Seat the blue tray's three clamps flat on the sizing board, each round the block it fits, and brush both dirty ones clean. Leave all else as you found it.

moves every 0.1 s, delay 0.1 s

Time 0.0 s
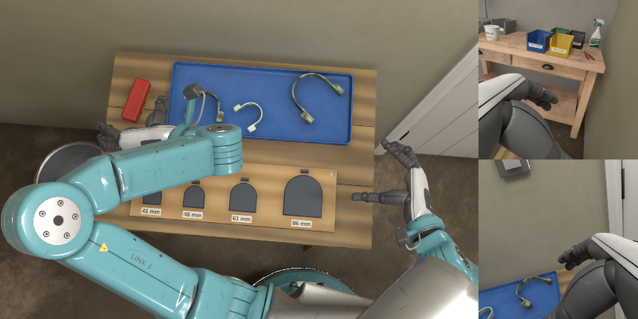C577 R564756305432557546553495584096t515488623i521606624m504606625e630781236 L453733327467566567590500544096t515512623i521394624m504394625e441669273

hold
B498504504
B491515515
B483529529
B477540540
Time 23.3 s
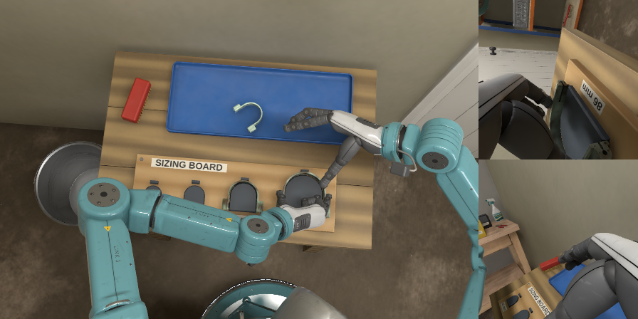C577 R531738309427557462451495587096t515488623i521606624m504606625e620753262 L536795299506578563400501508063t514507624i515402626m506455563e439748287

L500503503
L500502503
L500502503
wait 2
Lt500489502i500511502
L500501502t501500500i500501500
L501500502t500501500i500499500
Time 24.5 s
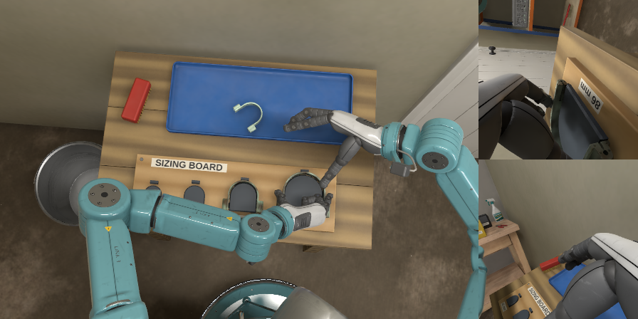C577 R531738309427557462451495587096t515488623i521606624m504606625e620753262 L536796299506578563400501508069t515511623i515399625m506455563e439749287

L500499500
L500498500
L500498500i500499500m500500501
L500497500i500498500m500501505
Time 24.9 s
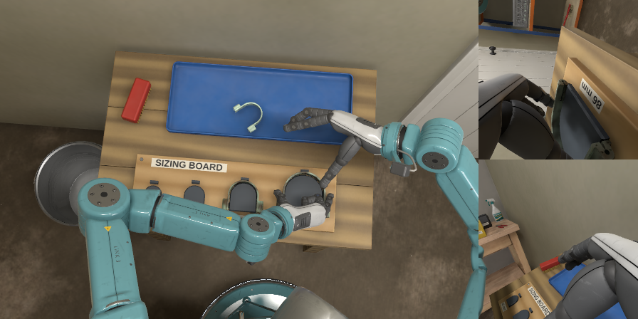C577 R531738309427557462451495587096t515488623i521606624m504606625e620753262 L536795299506578563400501508071t515512623i515398625m506455563e439748287

L500495500t500496501i500506501m500501512
L499486502500501500500t500490501i500512501m500501510
L495478507500503500500t500486501i500510500
L488482518500510501500t500487500i500506498
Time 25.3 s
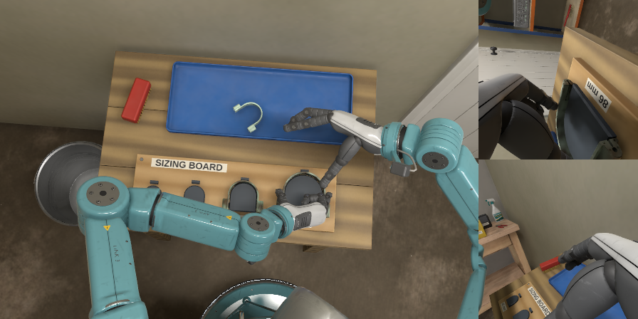C577 R531738309427557462451495587096t515488623i521606624m504606625e620753262 L536792300507578563400501509062t515508624i515404627m506457573e438747288

L481492528500516501500t500497500i500498499
L476499535500519500500t500490500i500508500m500500498
L476500535500519500500t500497500i500504500m500499500e481448504
L480499530500516499500t500489500i500512500m500500499
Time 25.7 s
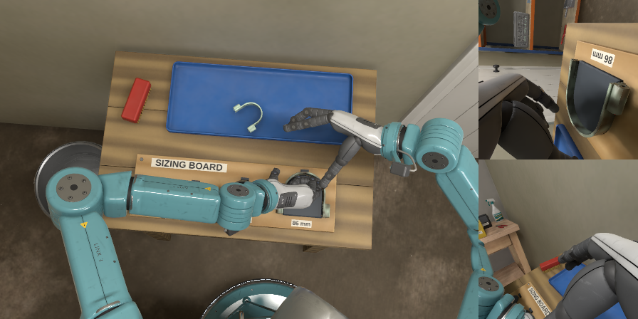C577 R531738309427557462451495587096t515488623i521606624m504606625e620753262 L529788310518578560404500528048t515496624i515410625m506457574e428733289

L485499523500513499500t500502500i500498500m500500501
L490501518499512500500
L488499523501510500500e537437512
L484497528502511500500t500502500e534454507
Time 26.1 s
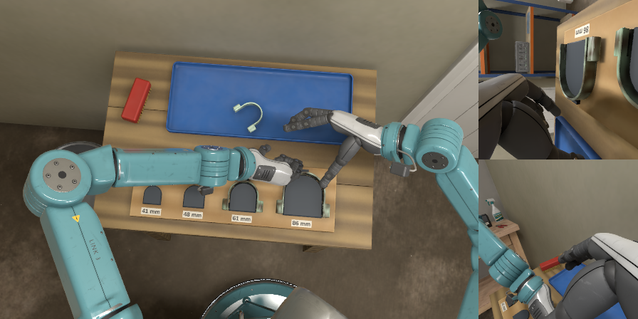C577 R531738309427557462451495587096t515488623i521606624m504606625e620753262 L524788320531577555412501548042t515492625i515414626m506456574e431709293

L481499527500513500500e523478504
L480501527499516501500e512500504
L478502532499518501500e508511504
L477503534500519501500e511522507
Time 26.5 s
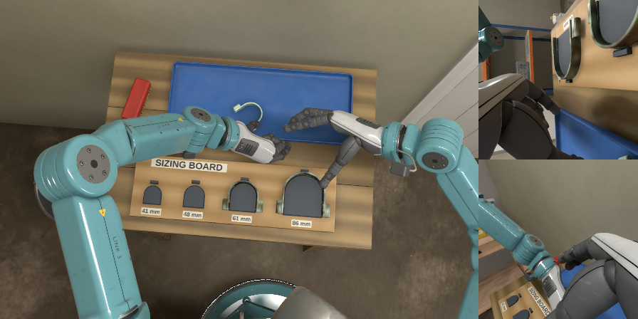C577 R531738309427557462451495587096t515488623i521606624m504606625e620753262 L517787332542576550423501563044t515494625i515413625m506456574e441698295

L478504534500520501500e515532508
L482509528500516501500e514539507
L488520518500509500500e511541503
L493521510e506532501
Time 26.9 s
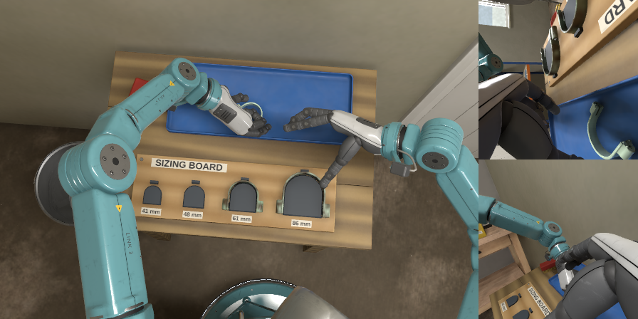C577 R531738309427557462451495587096t515488623i521606624m504606625e620753262 L509789345552577537442500582045t515494625i515413625m506456574e446710298

L497511504501500500500
hold
hold
L500500501500500500500
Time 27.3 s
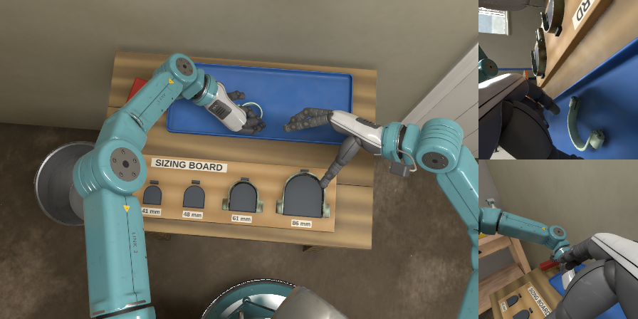C577 R531738309427557462451495587096t515488623i521606624m504606625e620753262 L507794348554577535445500583045t515494625i515413625m506456574e448718298

hold
hold
hold
L500505499
L501510499
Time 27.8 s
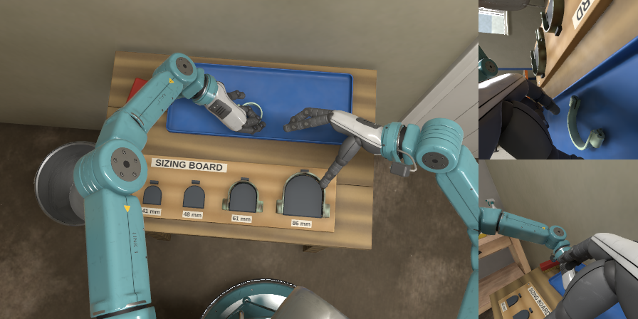C577 R531738309427557462451495587096t515488623i521606624m504606625e620753262 L507794348554577535445500583045t515494625i515413625m506456574e448718298

L501512499e501513499
L501510500e500513498
L499507500
hold
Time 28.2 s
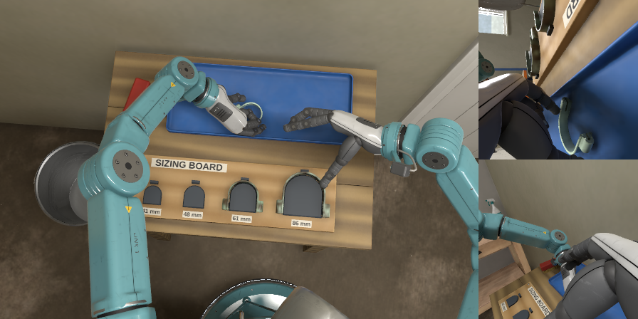C577 R531738309427557462451495587096t515488623i521606624m504606625e620753262 L508798348554577535445500583045t515494625i515413625m506456574e449723298

L500500500
Lt500498500i500503500
Lt500496500i500505500
Li500505500
Lt500496500i500505500
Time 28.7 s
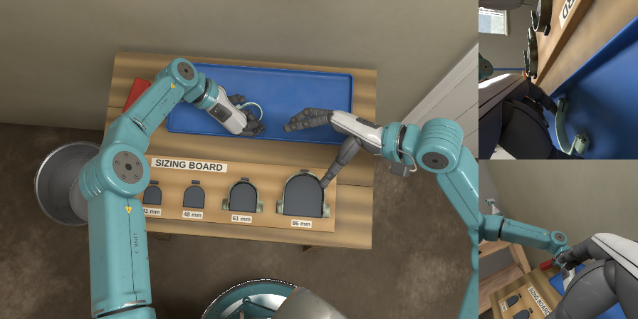C577 R531738309427557462451495587096t515488623i521606624m504606625e620753262 L507799348554577535445500583042t515493625i515415625m506456574e449724297

Lt500497500i500505500
Lt500497500i500505500
Lt500497500i500505500
Lt500497500i500505500
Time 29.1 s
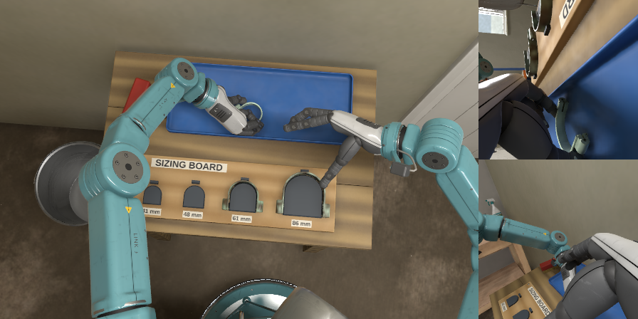C577 R531738309427557462451495587096t515488623i521606624m504606625e620753262 L507799348554577535445500583035t515489625i515421625m506456574e449724297

Li500503500
Lt501489499i501510498m500500498
Lt502481497i502518496m500500497
Lt502479497i502520496m500500497
Lt501477496i502521495m500500497
Lm500500497
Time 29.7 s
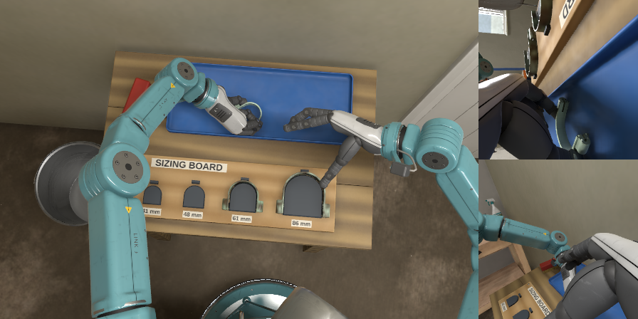C577 R531738309427557462451495587096t515488623i521606624m504606625e620753262 L507799348554577535445500583031t515486624i516425625m506456571e449724297

L500499500m500500497
L500494500m500500497
L500488500
L500486500m500500497
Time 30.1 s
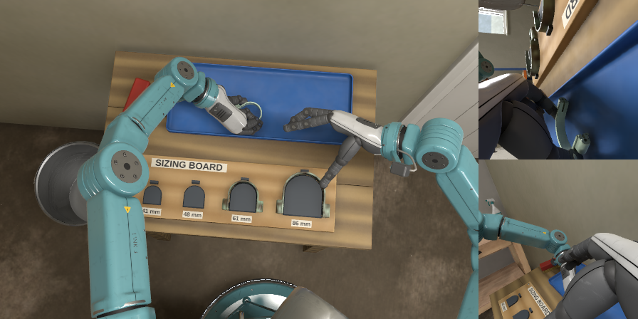C577 R531738309427557462451495587096t515488623i521606624m504606625e620753262 L508797348554577535445500583030t515486624i515425625m506456567e448723297

L500487500e492493499
L500491500m500500497
hold
hold
